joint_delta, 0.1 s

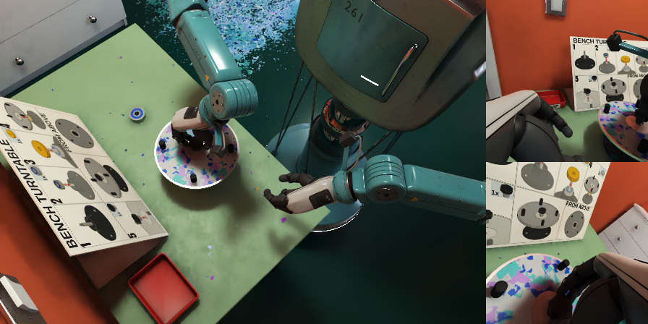R joints 64 23 -85 97 39 -109 135, 451 -145 120, -5 9 -99, 44 -89 -10, 31, tips 15 21 124, 24 67 125, 7 67 126. L joints 13 40 -44 122 20 -43 76, 397 61 148, 2 -71 -71, -100 -3 0, 17, tips 15 -24 124, 15 -69 125, 6 -43 74. Torso joints 365. Base. Camera 666 201 899, -31 -28 -91, -73 68 4

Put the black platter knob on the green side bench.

R503504494509496508485484t501508499i499499500m500496499 L500500500500500500500499t500500500i499500500m500500500 B500500500
